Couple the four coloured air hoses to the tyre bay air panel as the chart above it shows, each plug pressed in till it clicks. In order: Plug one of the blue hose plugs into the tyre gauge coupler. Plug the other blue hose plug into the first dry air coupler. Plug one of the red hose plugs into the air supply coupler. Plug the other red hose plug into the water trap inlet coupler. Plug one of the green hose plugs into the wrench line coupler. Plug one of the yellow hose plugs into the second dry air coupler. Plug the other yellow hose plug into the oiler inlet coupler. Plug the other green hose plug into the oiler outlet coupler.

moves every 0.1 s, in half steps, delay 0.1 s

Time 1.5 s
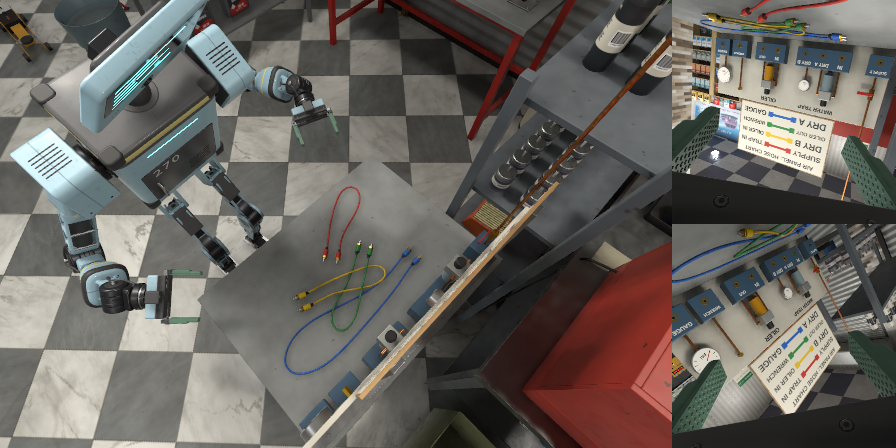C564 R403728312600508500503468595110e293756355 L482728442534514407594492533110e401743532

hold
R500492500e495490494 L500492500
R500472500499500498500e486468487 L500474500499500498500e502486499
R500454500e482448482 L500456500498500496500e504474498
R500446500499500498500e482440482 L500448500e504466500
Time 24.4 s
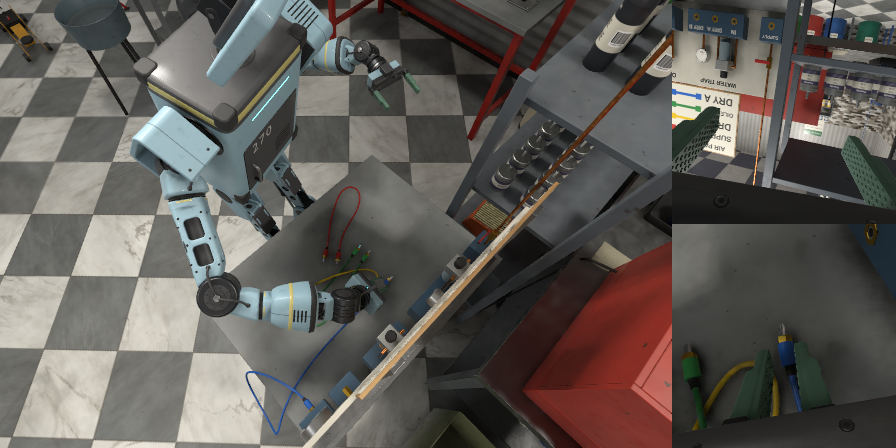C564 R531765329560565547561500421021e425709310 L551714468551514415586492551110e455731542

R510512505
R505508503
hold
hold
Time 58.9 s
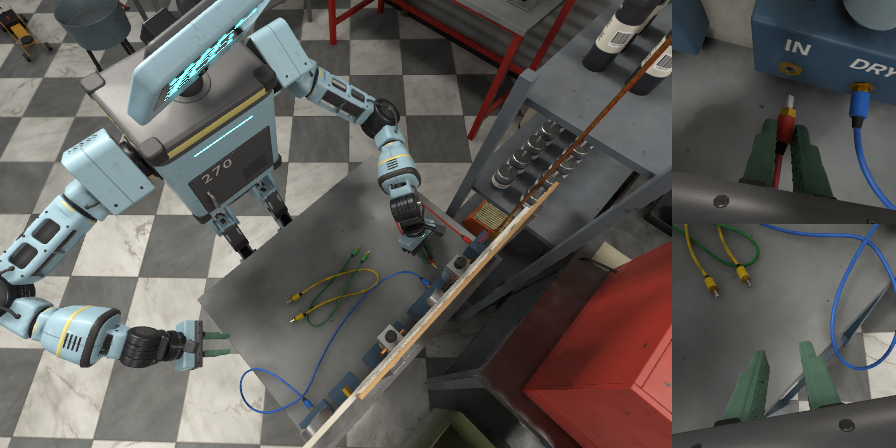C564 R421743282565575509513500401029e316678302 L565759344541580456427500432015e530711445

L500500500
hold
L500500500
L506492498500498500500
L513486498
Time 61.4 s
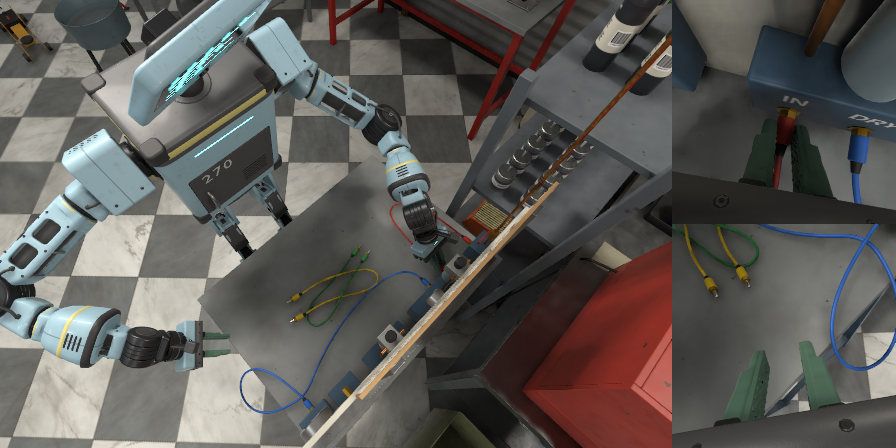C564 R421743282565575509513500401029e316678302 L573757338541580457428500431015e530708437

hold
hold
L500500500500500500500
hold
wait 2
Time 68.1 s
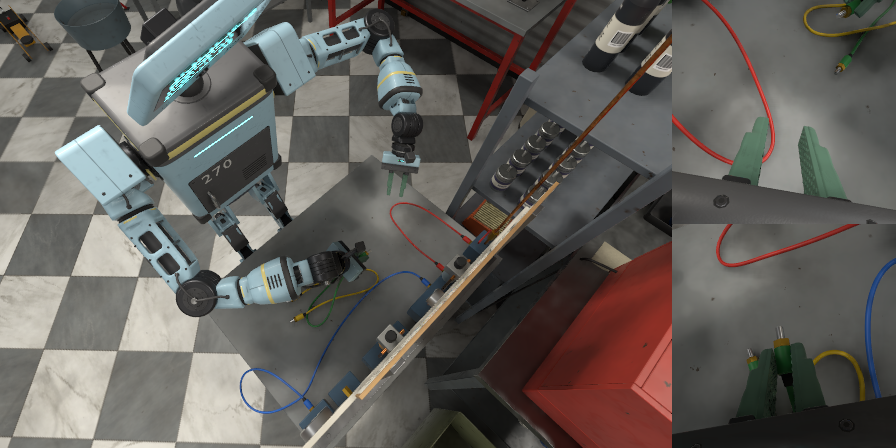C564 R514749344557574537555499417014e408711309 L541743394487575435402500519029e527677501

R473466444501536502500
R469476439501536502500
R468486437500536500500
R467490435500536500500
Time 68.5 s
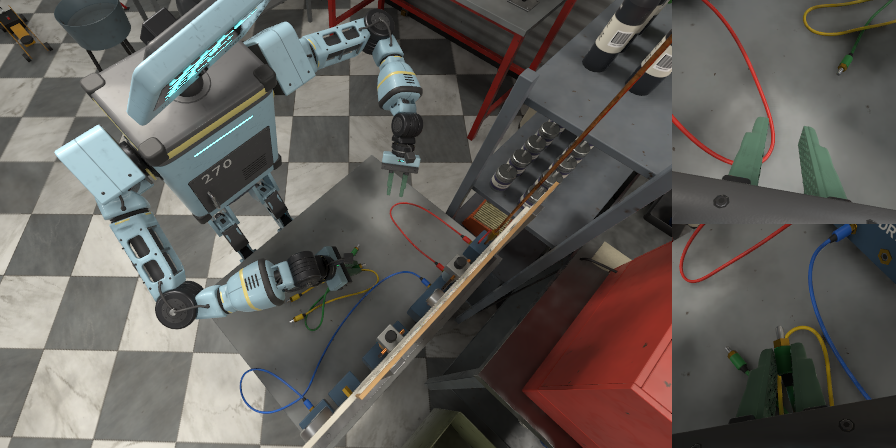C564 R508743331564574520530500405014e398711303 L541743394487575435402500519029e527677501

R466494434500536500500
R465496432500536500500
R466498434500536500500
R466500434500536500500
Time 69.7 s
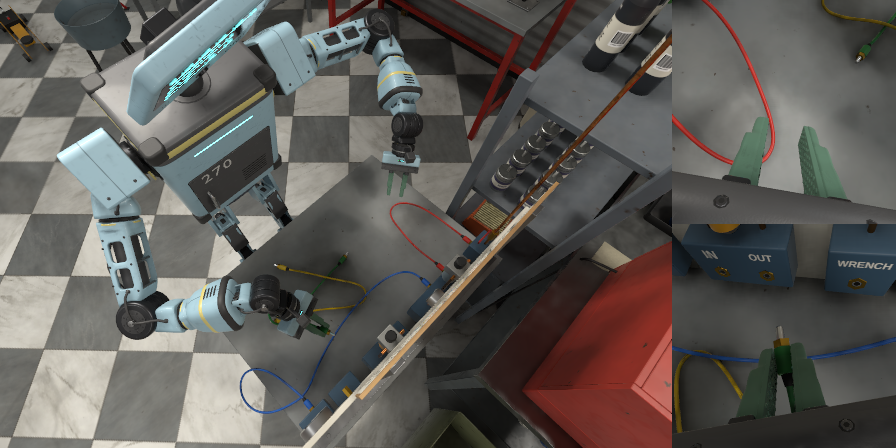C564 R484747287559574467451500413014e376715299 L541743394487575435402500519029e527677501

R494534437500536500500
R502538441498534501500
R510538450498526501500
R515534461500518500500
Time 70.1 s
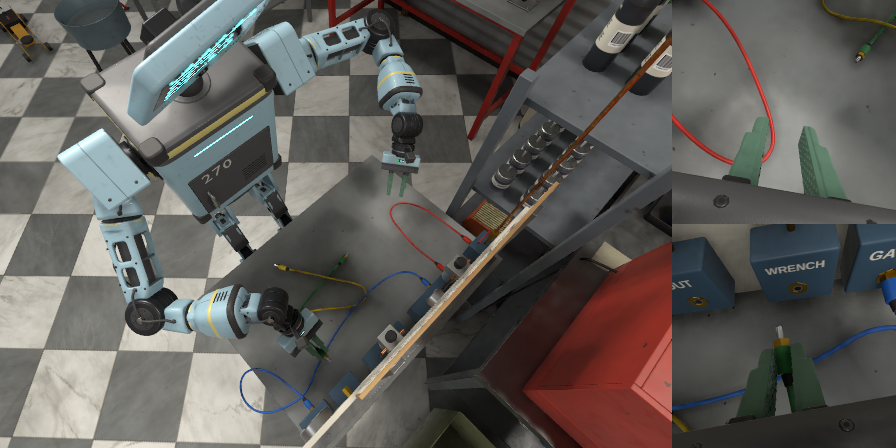C564 R484755274549574454431500428014e381719303 L541743394487575435402500519029e527677501

R517528472499510498500
R514520481
R509512492500500500500
hold
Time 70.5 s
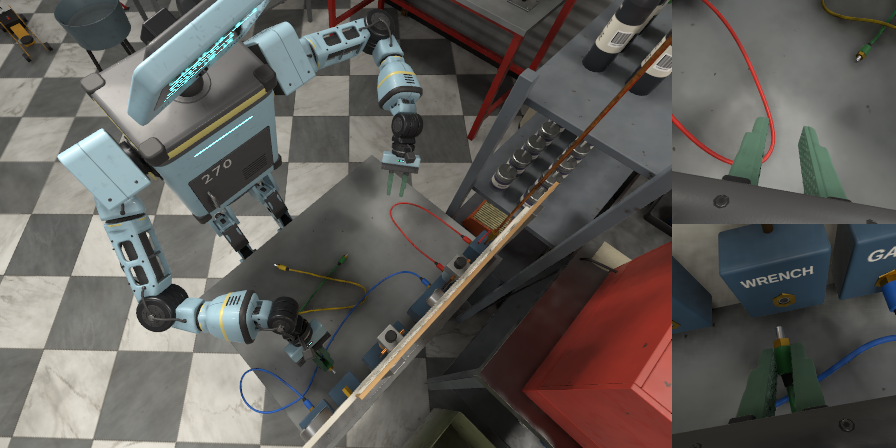C564 R487760269547574451428500431014e385719304 L541743394487575435402500519029e527677501

hold
hold
hold
hold
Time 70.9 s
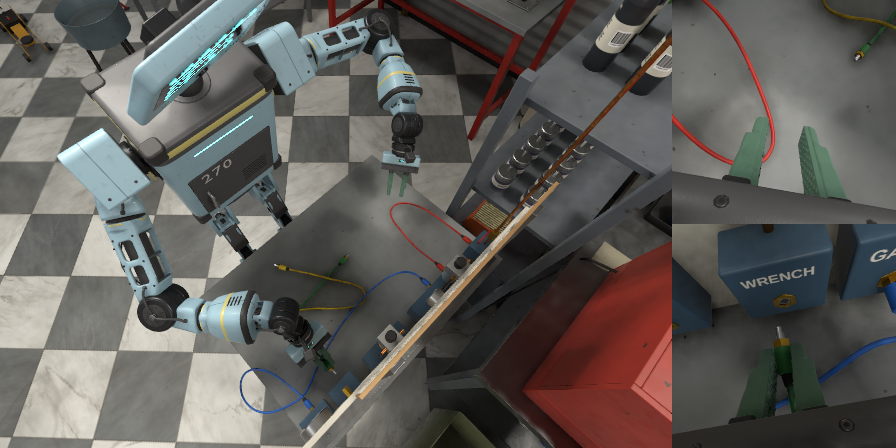C564 R487760269547574451428500431014e385719304 L541743394487575435402500519029e527677501

hold
hold
hold
hold
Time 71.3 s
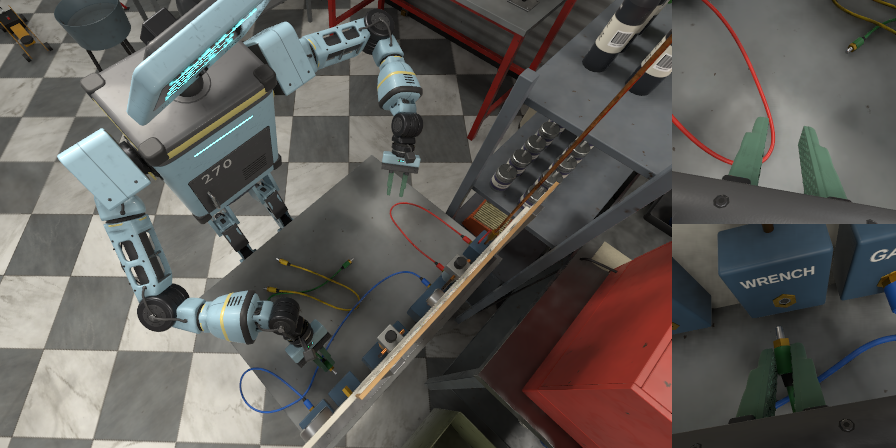C564 R487760269547574451428500431014e385719304 L541743394487575435402500519029e527677501

hold
hold
R501496490e502490492
R501492483500502500500
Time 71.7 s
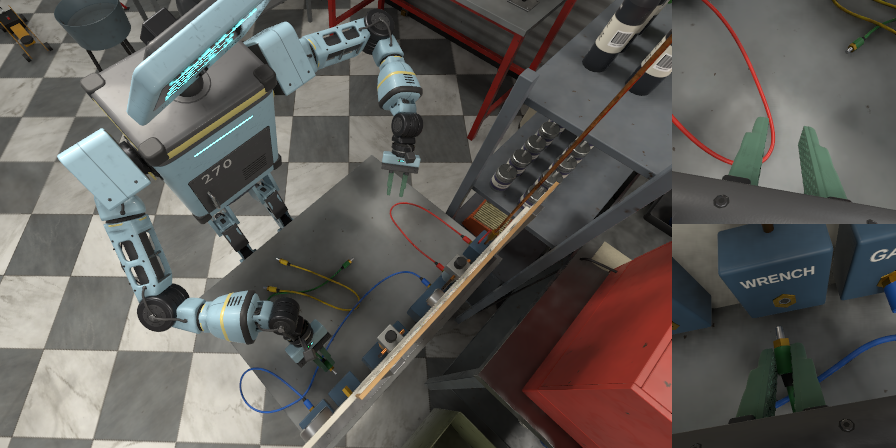C564 R487760269547574451428500431014e385719304 L541743394487575435402500519029e527677501

R501492480
R503494483
R507496486
R508498490
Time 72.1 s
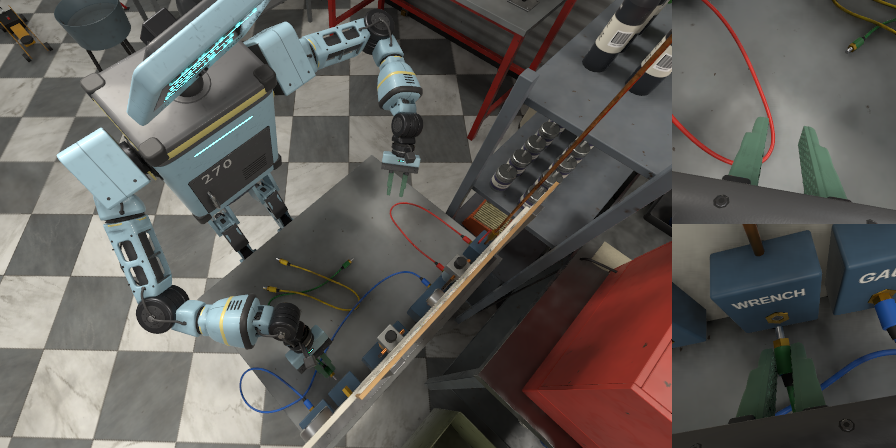C564 R488758265546574451427500431014e386717303 L541743394487575435402500519029e527677501

R509500492
R509500492
R511500491
R511500488
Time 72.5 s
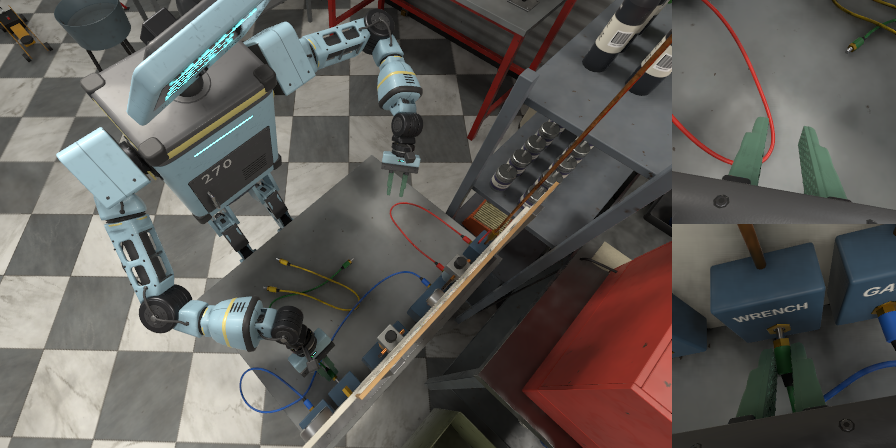C564 R490758263546574451427500431014e389716303 L541742394487575435402500519029e527677501

R514500486
R517500482500500500500
R518502481
R519502478
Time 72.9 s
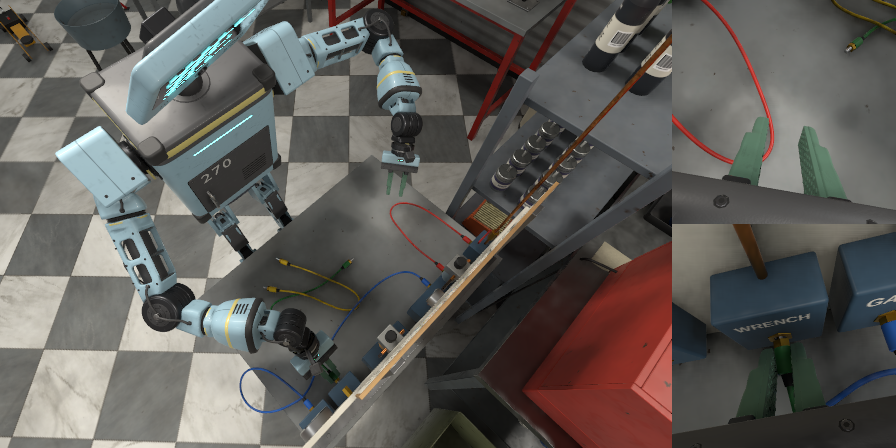C564 R492758261545575452427500432014e392715303 L540742395487575435402500519029e527677501

R515502483
R515500483
hold
hold
R506500491
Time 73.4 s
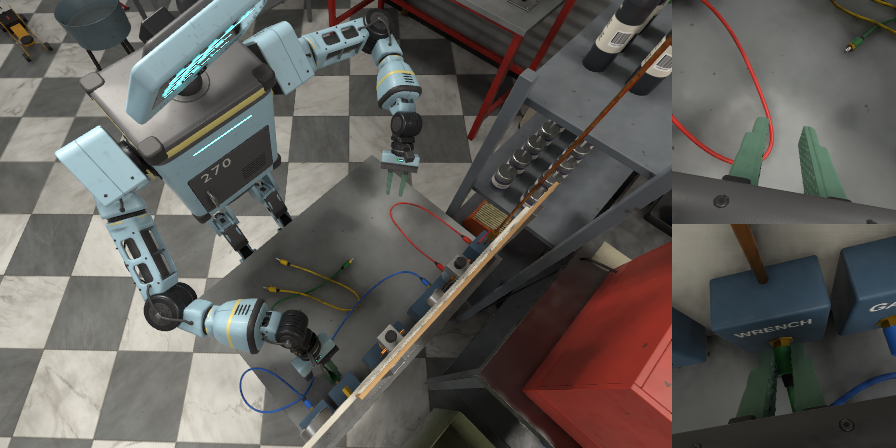C564 R492758261545575452427500432014e392715303 L540742395487575435402500519029e527677501

R501500497
R498500501
R498500504499500498500
hold
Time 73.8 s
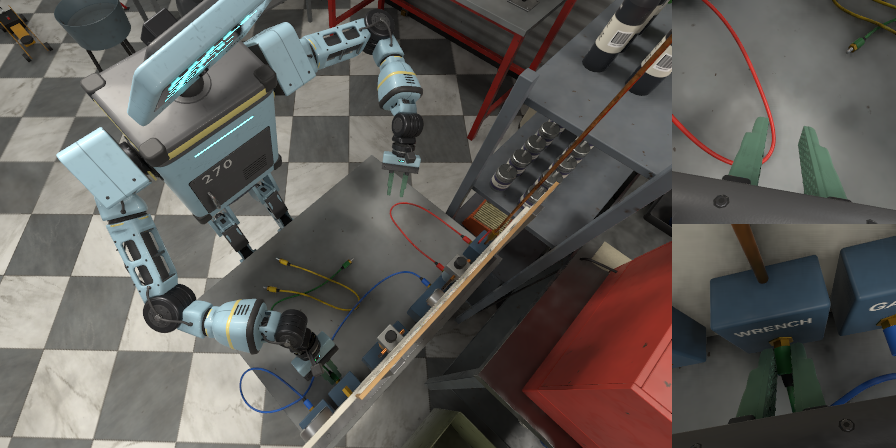C564 R492758261546574451427500432014e391716303 L541743394487575435402500519029e527677501

hold
R498500501
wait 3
R500500500
hold
hold
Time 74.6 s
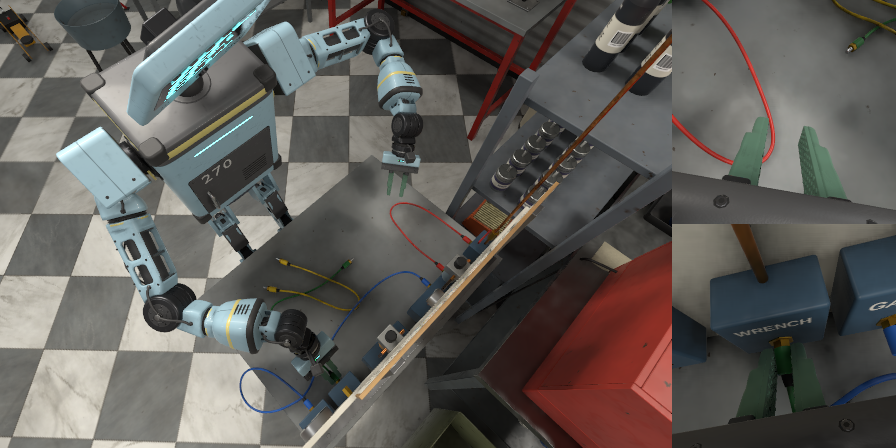C564 R492758261546574451427500432014e391716303 L541743394487575435402500519029e527677501

hold
R500500500500500500515
hold
hold
hold
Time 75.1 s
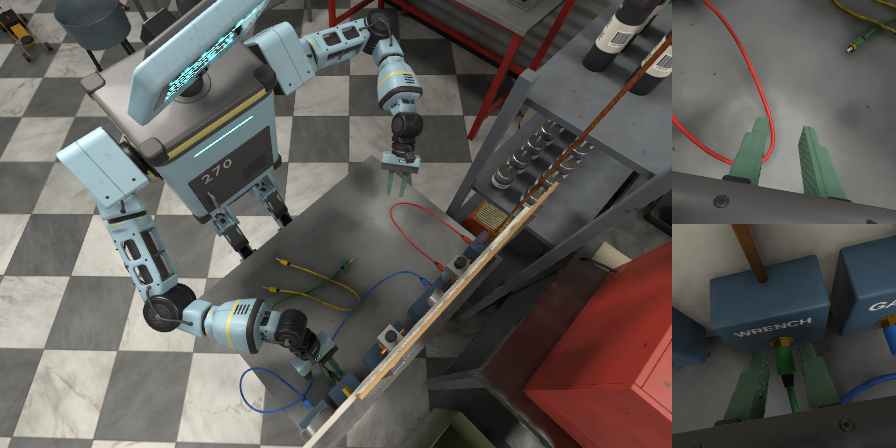C564 R492758261546574451427500432029e391716303 L541743394487575435402500519029e527677501

R495496503 L495500496500502500500
R479482516500498500500 L478498481500504500500
R462468530500492500500 L456496462500508500500
R445458536500480500500 L435496449500520500500
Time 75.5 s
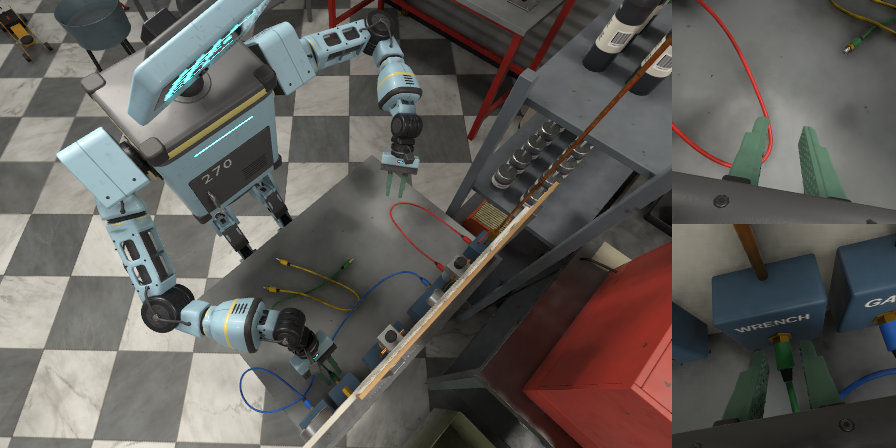C564 R490756263546574451427500431029e389716303 L539742393486575436402500521029e527678500

R433456537501470502500 L425496444502532499500
R424460531501464502500 L423496441502536499500
R419466527503462501500 L423496441501538502500
R414472523503462501500e390452479 L421496442501538502500
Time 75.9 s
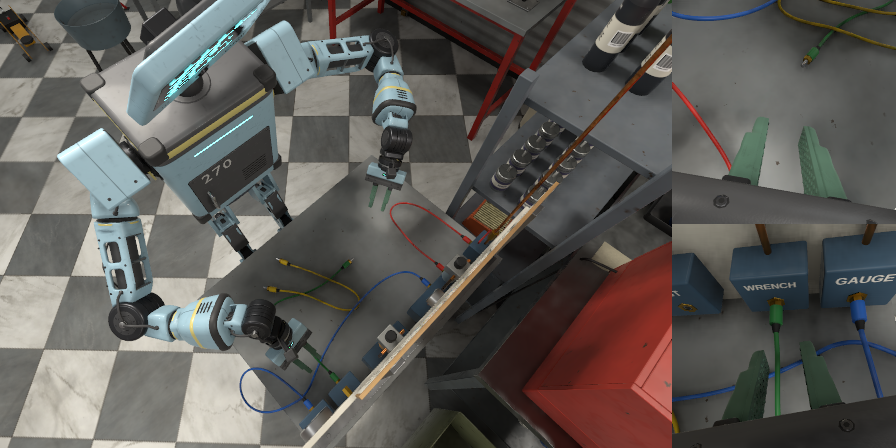C564 R476747270555574461443499418029e370713297 L523741381474576440409500540029e531689490

R412478520501462502500 L421496442500538500500
R408486517501462502500 L421496442500538500500e513538415
R407492518503462501500 L424498442500536500500e510532410
R407496518503462501500 L424496442500536500500
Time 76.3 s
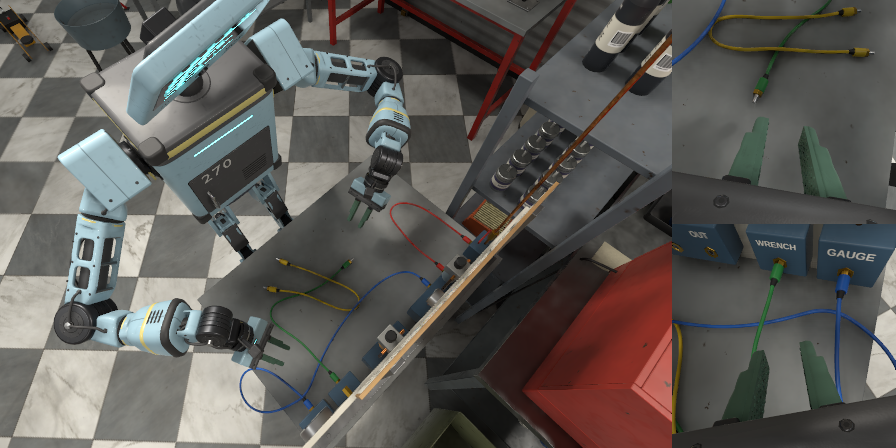C564 R454742275563575480471499404029e340699295 L503740366456576452427500568029e534701468

R407498518502462499500 L424496443500538500500
R405504520502462499500 L425500444502538499500
R409504519502462499500 L425500444500536500500
R423506515503468501500 L425500444500536500500
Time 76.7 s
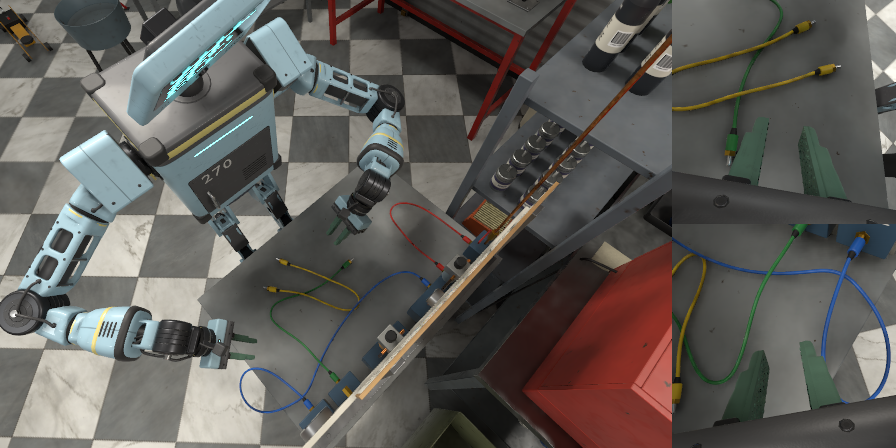C564 R434741280566575499499500400029e322685299 L486740354445577467449500586029e532706445

R440506511500478500500 L425500444500536500500
R457504507500488500500 L425502444500538500500
R472502504 L428506445500538500500e461496397
R486502500 L428512445500536500500
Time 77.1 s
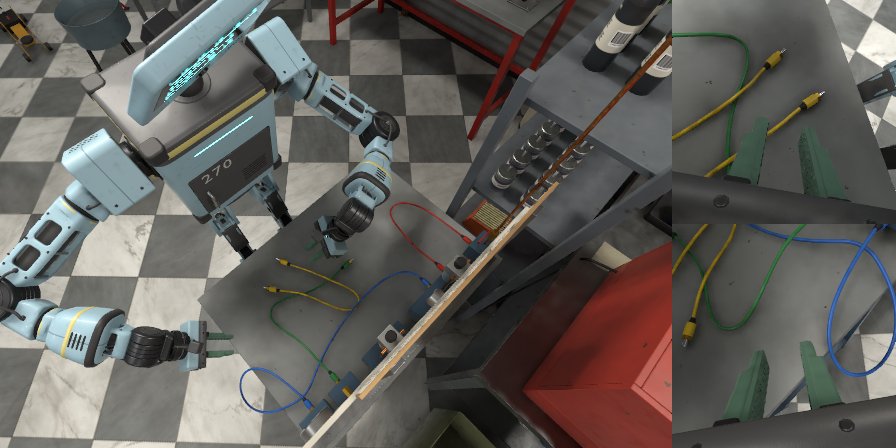C564 R422742282565575508513500401029e316678302 L469740342438577485476500597029e525708421

L429518446499536498500
L434534450499536498500
R500500500 L443544456500534500500
L460548472500530500500
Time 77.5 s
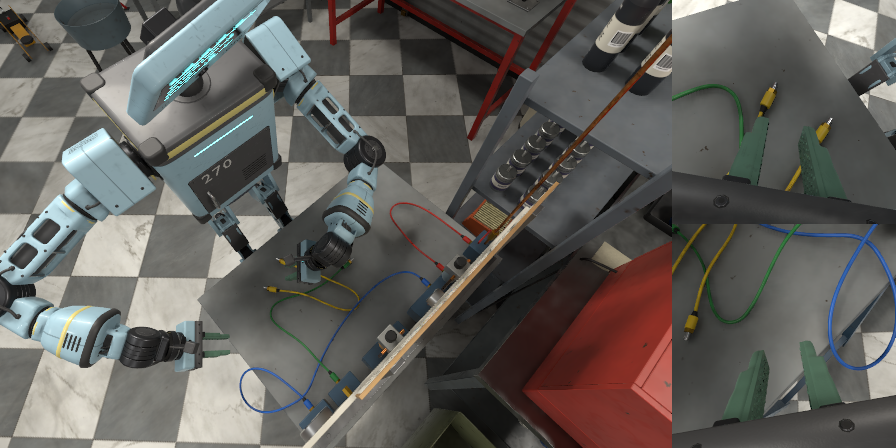C564 R421743282565575509513500401029e316678302 L454746330437577503504500600029e510708401

L477546484499522498500
L488540493499510498500
L496528498
L500514500
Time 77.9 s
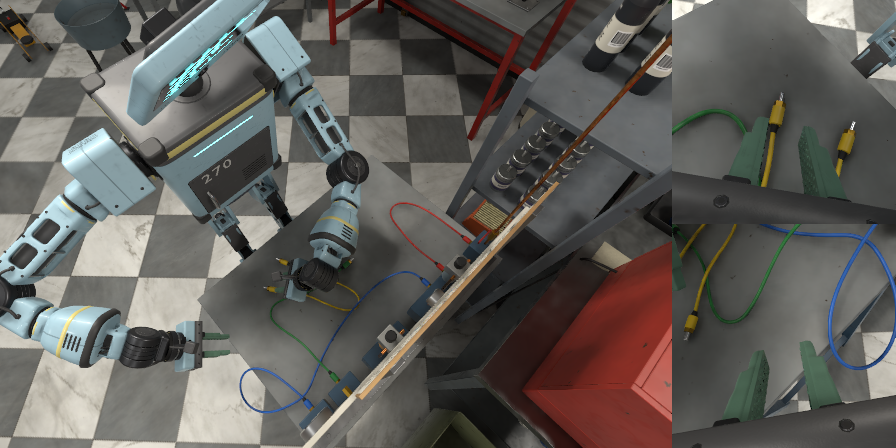C564 R421743282565575509513500401029e316678302 L449756327438578512518500598029e503709396

hold
hold
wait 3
R499502503
hold
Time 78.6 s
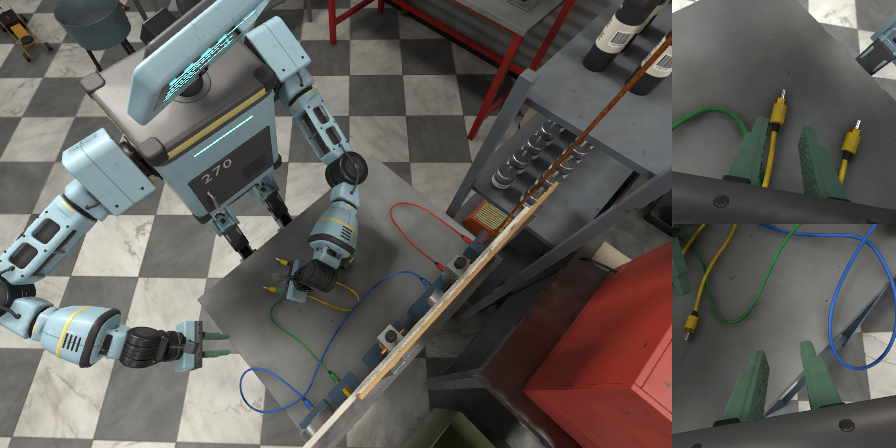C564 R421743282565575509513500401029e316678302 L449757327438578511518500598029e503709396

hold
L500504500
L493514500500502500500
L484526498500504500500
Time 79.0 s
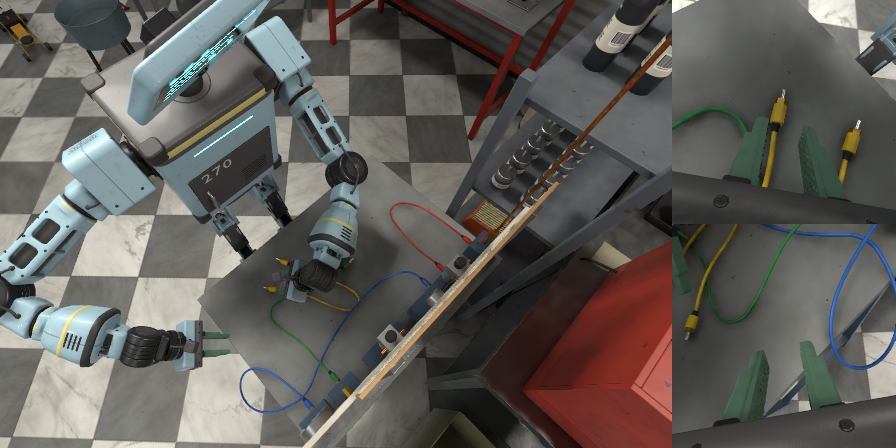C564 R421743282565575509513500401029e316678302 L449757327438578511518500598029e502710396

L477538498500506500500
L474546500
L479540502499502498500
L487528502
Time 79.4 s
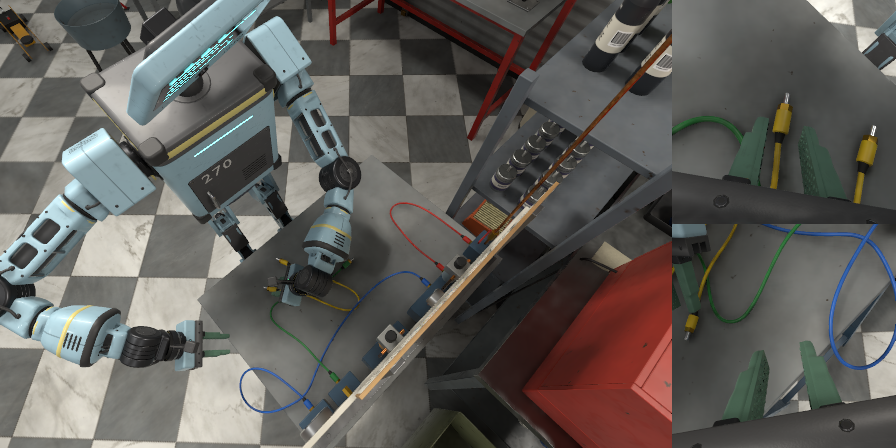C564 R421743282565575509513500401029e316678302 L444766327439578513521500598029e496713394

L493516500
L496510501
Le502496496
hold
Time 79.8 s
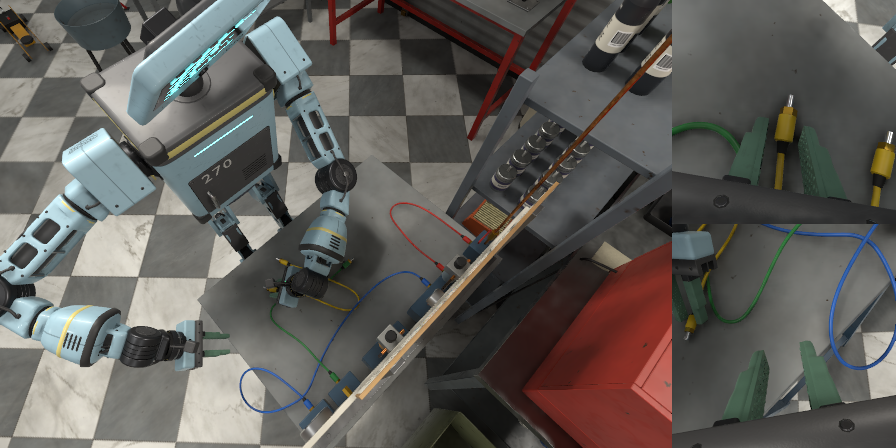C564 R421743282565575509513500401029e316678302 L443769327439578513521500598029e495713394

hold
L500500500500500500471
hold
hold
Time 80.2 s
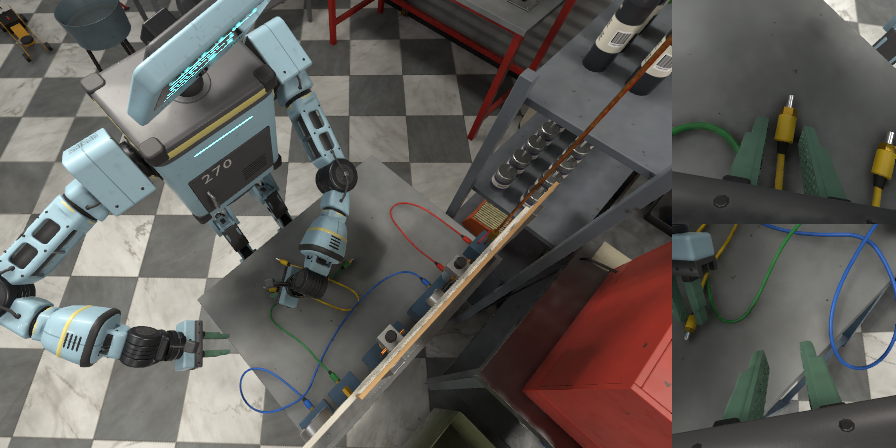C564 R421743282565575509513500401029e316678302 L443769327439578513521500598026e495713394

hold
hold
hold
L504482507
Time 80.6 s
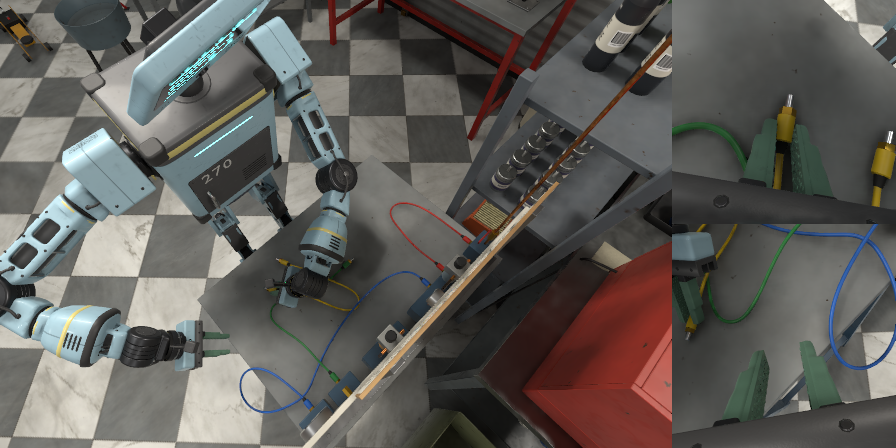C564 R421743282565575509513500401029e316678302 L443769327439578513521500598015e495713394

L508462516500496500500
L518454527500484500500
L523456538501470502500
L524458547501464502500
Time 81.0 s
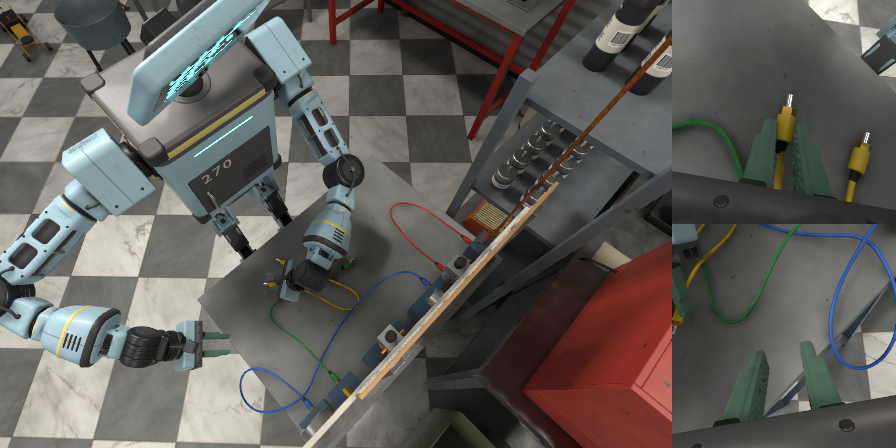C564 R421743282565575509513500401029e316678302 L445761331439579507512500599015e507714403

L526462550500464500500
L529466551500464500500
L533470550501462502500e554496582
L538474547501462502500
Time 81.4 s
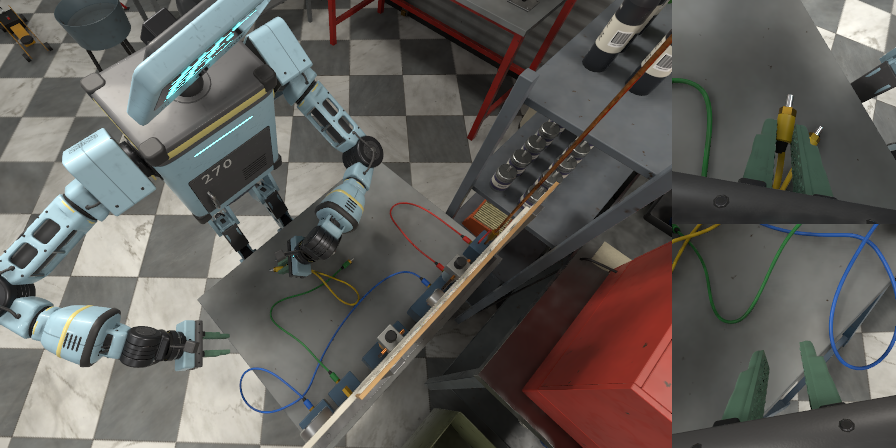C564 R421743282565575509513500401029e316678302 L451754341438578492487501599015e517715416

L546476544500464500500
R500500500 L552480542500464500500
L555484540500464500500
L559488538500462500500
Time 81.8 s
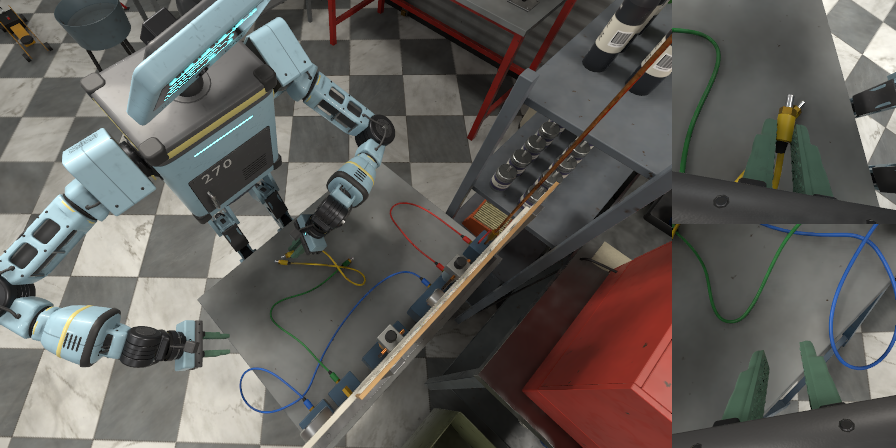C564 R421743282565575509513500401029e316678302 L462748352444578472456501590015e528712440

L561490534500462500500
L564494532500464500500
L568494530500464500500
L568496527500462500500
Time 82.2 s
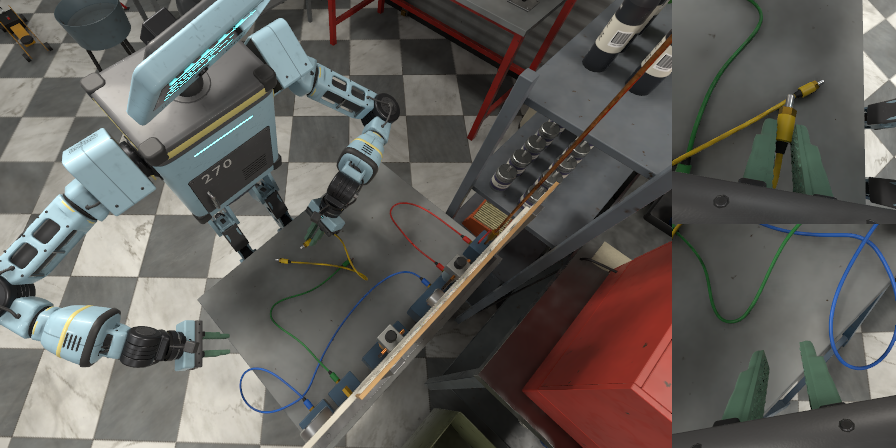C564 R421743282565575509513500401029e316678302 L476746360454577457433501574015e531709457

L570496526500462500500
L572496522500464500500
L573498516502464499500
L576498510502462499500
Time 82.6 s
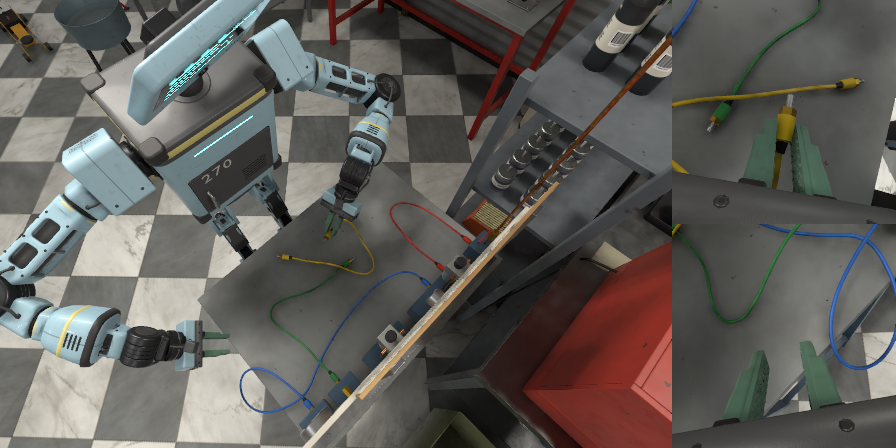C564 R421743282565575509513500401029e316678302 L492745365467577445414500552015e532704471

L576496503499462498500
L575496494499462498500
L576498484500462500500
L573498473500462500500
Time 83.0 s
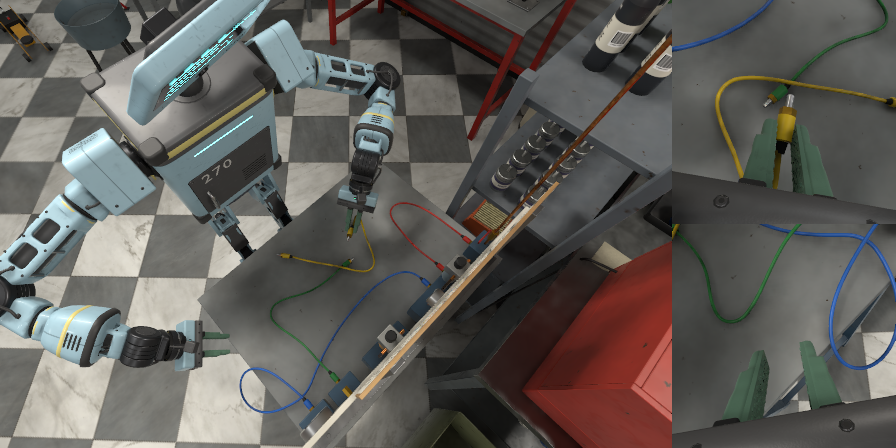C564 R421743282565575509513500401029e316678302 L509744364484577438403500525015e532702475

L568498465499462498500
L561500455499464498500
L555500449499464498500
L544502443502462499500
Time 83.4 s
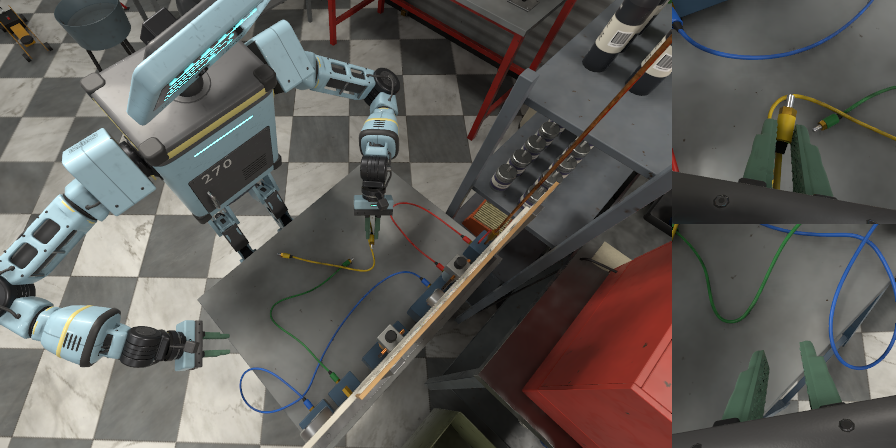C564 R421743282565575508513500401029e316678302 L524744356502577436400500497015e531707467

L532504436502462499500e494528425
L520504432499462498500
L508508432499462498500
L506516433501462497500
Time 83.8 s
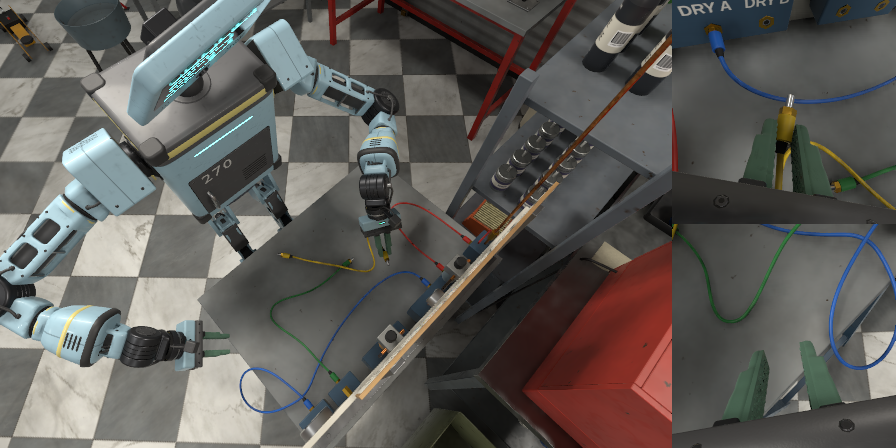C564 R421743282565575509513500401029e316678302 L530745341520577439405500468015e528713449

L511526437501462497500
L519534442499462498500
L525538447499464498500
L526538459499472498500
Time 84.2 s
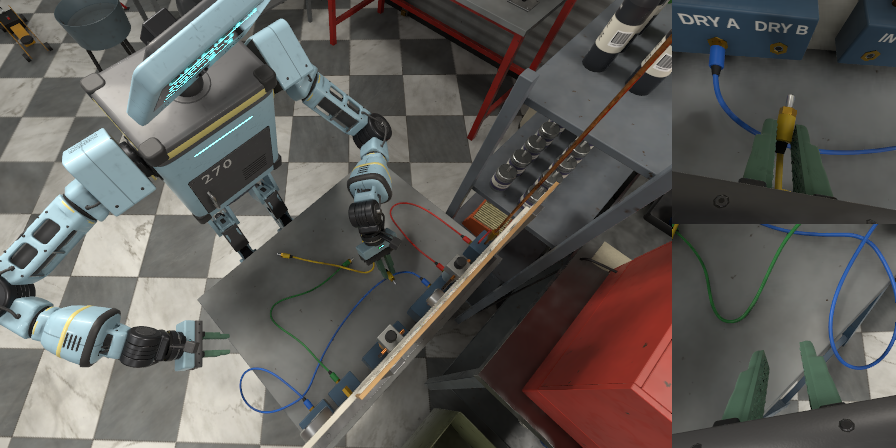C564 R421743282565575509513500401029e316678302 L533751328537577447418500442015e521719432

L524534467499480498500
L521530477500490500500
L515524483
L509512492
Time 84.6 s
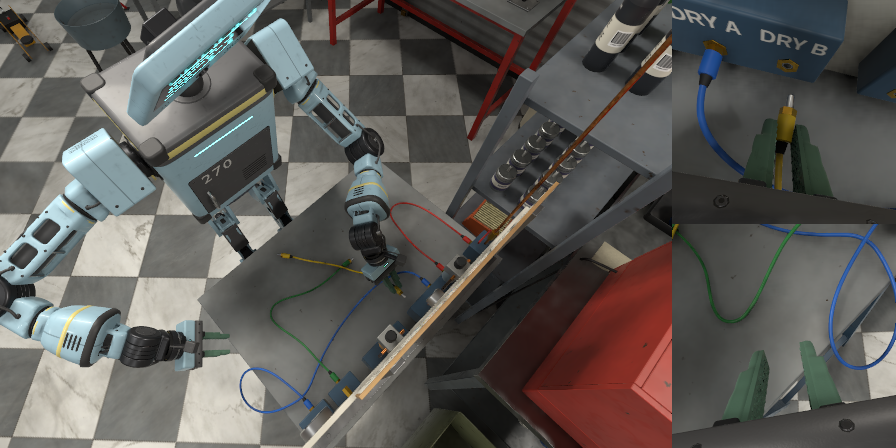C564 R421743282565575509513500401029e316678302 L538757321544576453427500432015e517720425

L502504496
hold
hold
hold
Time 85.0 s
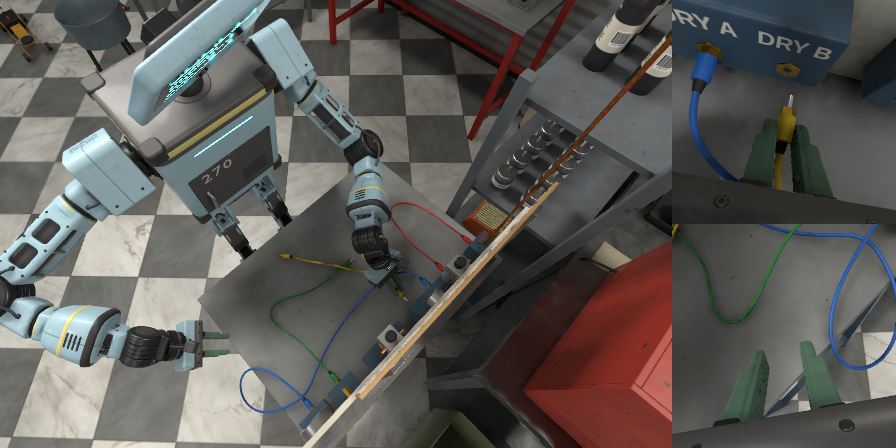C564 R421743282565575509513500401029e316678302 L539759320543576452426500432015e517720424

L501498502
L507494500503498501500
L515488497503496501500
L517486496502496503500
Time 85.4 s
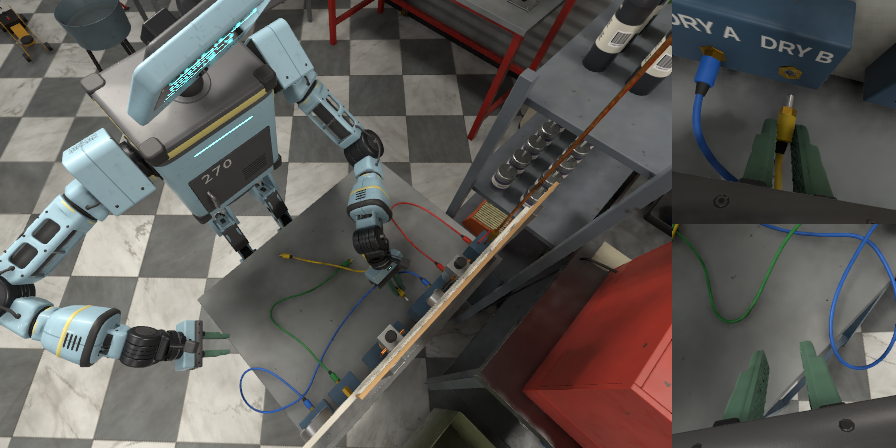C564 R421743282565575509513500401029e316678302 L541757320544577454427500431015e517719423

L516490495
L512496492501498502500
L509500492
L509500492
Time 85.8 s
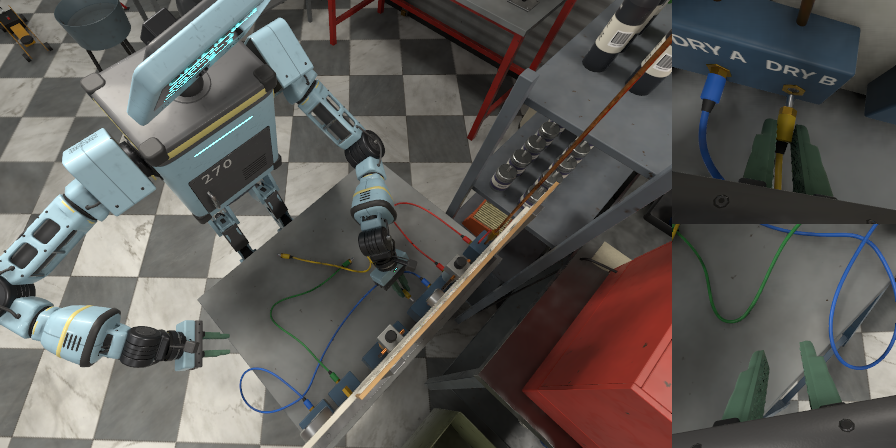C564 R421743282565575509513500401029e316678302 L544756318543578456428500430015e517717421

L509500492
L508500490
L511500488e504488488
L516500487
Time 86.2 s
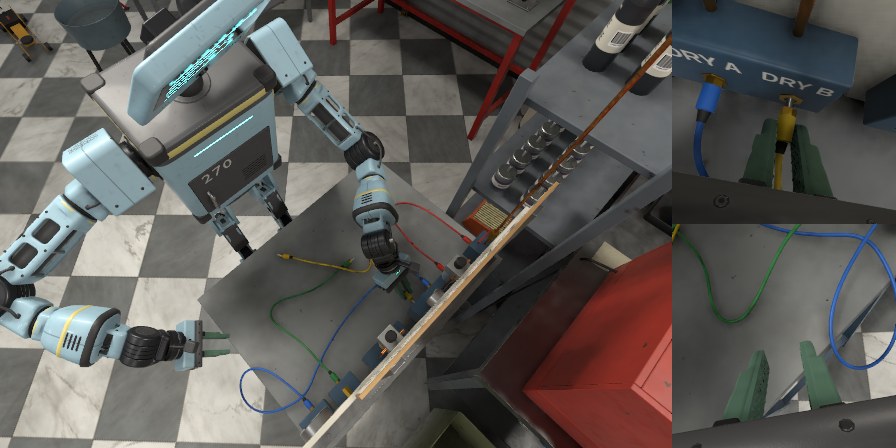C564 R421743282565575509513500401029e316678302 L545756317543579456428500430015e517717419

L519500485
L518500483
L521500481
L522498483
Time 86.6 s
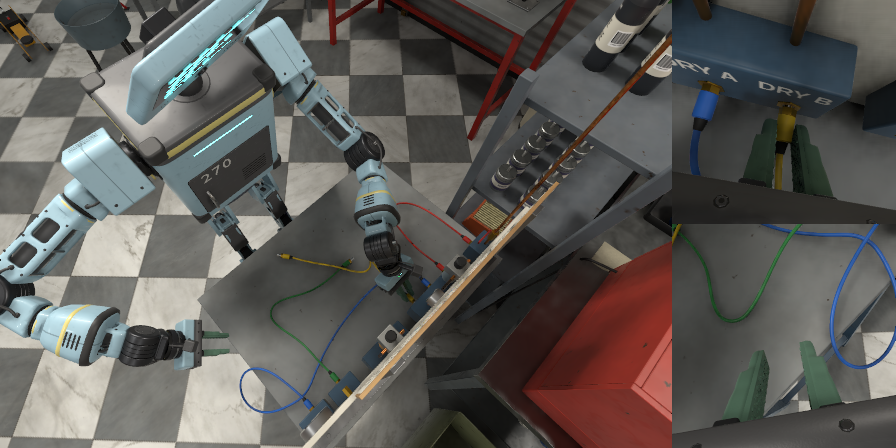C564 R420742283565575508513500401029e316678302 L546756315542579457428500430015e517715417

hold
hold
L508496494
L503496501
L501496502
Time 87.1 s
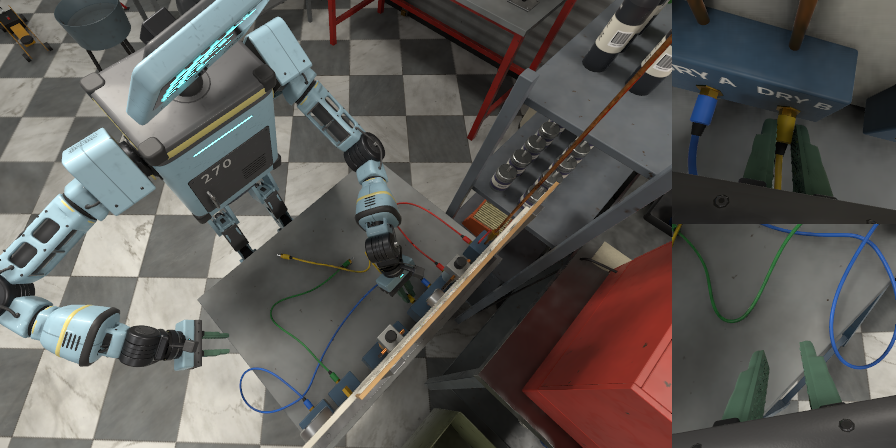C564 R421743282565575508513500401029e316678302 L547757315542579456428500430015e517715417

L499498503
L499498503499500498500
hold
hold
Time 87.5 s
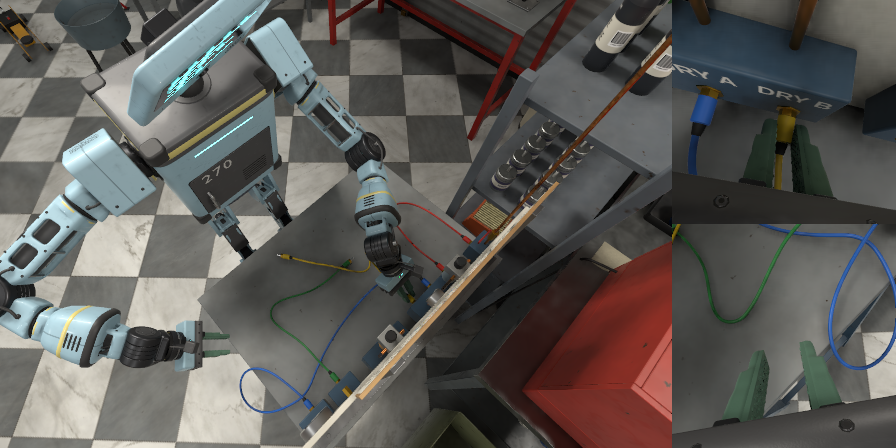C564 R421743282565575509513500401029e316678302 L547756315543579455428500431015e517715417

L500500500
hold
hold
hold
L499500503500500500515
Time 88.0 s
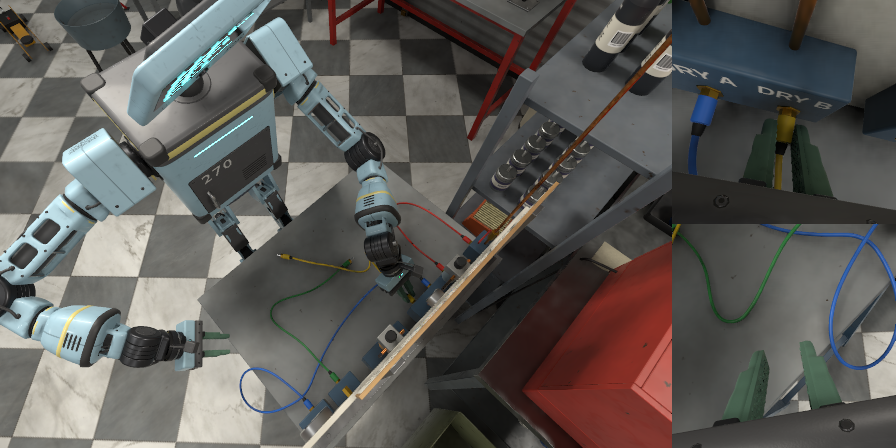C564 R421743282565575509513500401029e316678302 L547756315543578455428500431015e517715417

hold
L500500500
hold
L493494504
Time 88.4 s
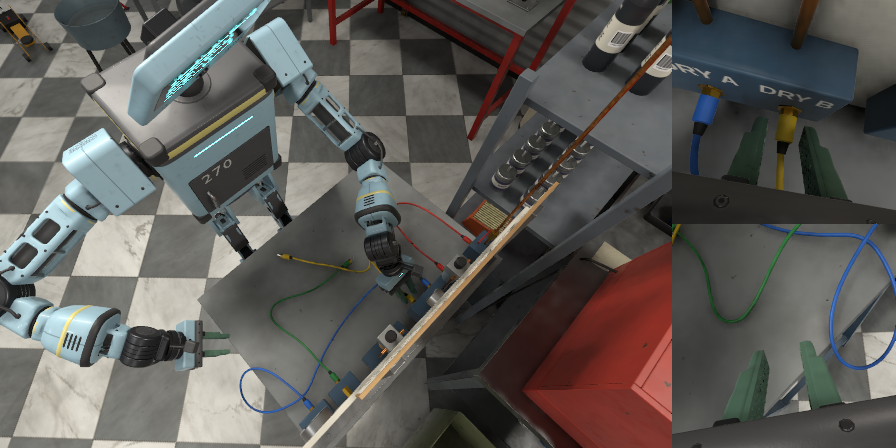C564 R421743282565575509513500401029e316678302 L547757315543578455428500431030e517715417

L480480518500502500500
L470470527500510500500
L466470525500522500500
L464476519500532500500
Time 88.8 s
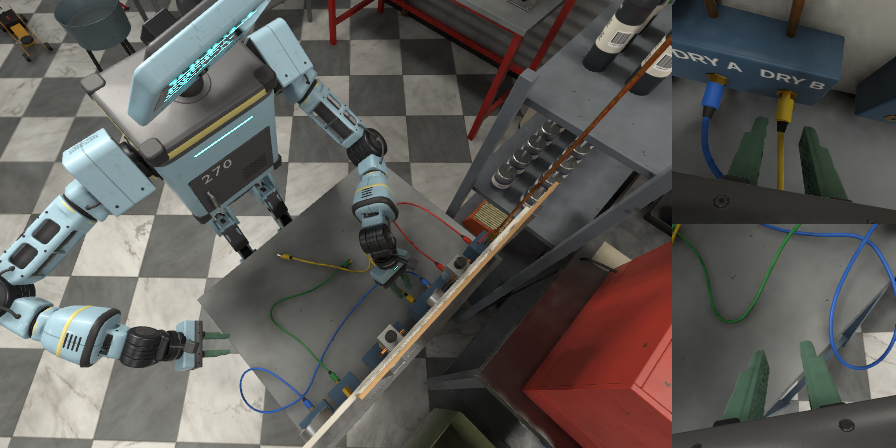C564 R421743282565575509513500401029e316678302 L541751320539578452422500437030e520716424

L462480515500538500500
L459482515501538502500
L459484515501538502500
L458484513499538503500
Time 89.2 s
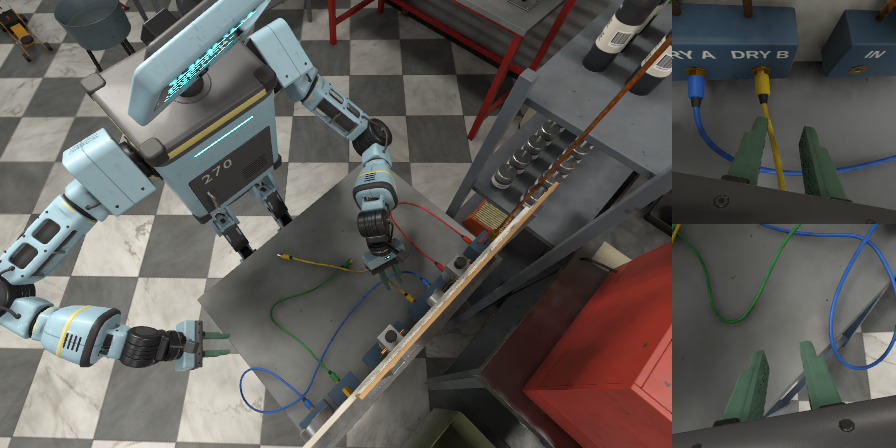C564 R421743282565575509513500401029e316678302 L532747323524578443408501462030e524715432

L458486516499538503500e519486528
L457486514500536500500e518484524
L456488513500536500500
L454490514501538502500
